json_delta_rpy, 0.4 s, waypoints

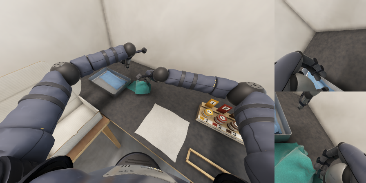R 602 -26 979, 14 7 -99, 97 21 16, 0, tips 15 52 121, 24 62 125, 6 63 123, -10 43 55, -22 42 51. L 723 142 1023, 9 10 -99, -89 -43 -12, 19, tips 15 -30 124, 24 -64 126, 6 -64 125, -9 -40 66, -21 -39 59. Base. Head 5 50. Camera 127 7 1436, 64 6 -77, 9 -100 0

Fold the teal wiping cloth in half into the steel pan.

{"right": {"position": {"x": -0.8, "y": -32.6, "z": -24.8}, "rotation": {"roll": -0.6, "pitch": 1.8, "yaw": -4.3}, "thumb": {"thumb_x": 2.2, "thumb_y": 11.0, "thumb_z": -5.6}, "index": {"index_x": -1.1, "index_y": -8.2, "index_z": -2.4}, "middle": {"middle_x": -0.1, "middle_y": -1.7, "middle_z": -0.7}, "ring": {"ring_x": -0.1, "ring_y": -0.4, "ring_z": 0.1}, "little": {"little_x": 0.3, "little_y": 0.0, "little_z": 0.0}}, "left": {"position": {"x": -1.3, "y": -22.7, "z": -6.3}, "rotation": {"roll": -1.1, "pitch": 1.2, "yaw": -7.5}, "grip": 0.31, "thumb": {"thumb_x": 0.0, "thumb_y": 5.3, "thumb_z": 0.0}, "index": {"index_x": 0.0, "index_y": -5.6, "index_z": 0.0}, "middle": {"middle_x": 0.0, "middle_y": -5.7, "middle_z": 0.1}, "ring": {"ring_x": 0.0, "ring_y": -0.2, "ring_z": 0.0}, "little": {"little_x": 0.3, "little_y": 0.1, "little_z": 0.0}}, "base": {"forward": 0.1, "left": 0.0, "turn_left": 0.0}, "head": {"pan": 0.1, "tilt": 0.0}}
